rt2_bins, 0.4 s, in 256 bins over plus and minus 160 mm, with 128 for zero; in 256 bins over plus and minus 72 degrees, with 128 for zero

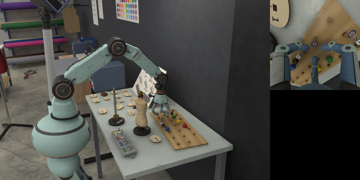R 578 -52 44, -1 0 -100, 100 -1 -1, 36, tips 0 -26 133, 23 13 132, -23 13 132. Base. Camera -75 -1384 782, 32 88 -35, 93 -35 -5

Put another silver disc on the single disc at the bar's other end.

0 128 127 105 128 128 128 190 128 128 128 128 128 128 128 128 128 128 128 128
